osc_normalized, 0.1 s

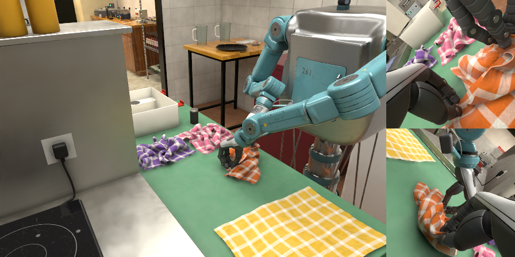R 324 -94 62, 13 2 -99, 97 18 14, 0, tips 15 36 126, 22 49 125, 5 48 126. L 442 -68 15, 0 0 -100, -26 97 0, 3, tips 15 -37 124, 21 -55 125, 4 -56 125. Base. Camera 1006 643 601, -45 -78 -44, -86 51 -3

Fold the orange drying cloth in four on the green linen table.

[0.025, -0.013, 0.044, -0.005, 0.012, 0.014, 1.00, 0.000, -0.006, 0.000, 0.001, 0.006, 0.000, 0.000, 0.000, 0.000, 0.000, 0.000, 0.000, 0.000, 0.000, 0.000, 0.89, 0.000, 0.000, 0.000, 0.000, 0.000, 0.000, 0.000, 0.000, 0.000, 0.000, 0.000, 0.000]
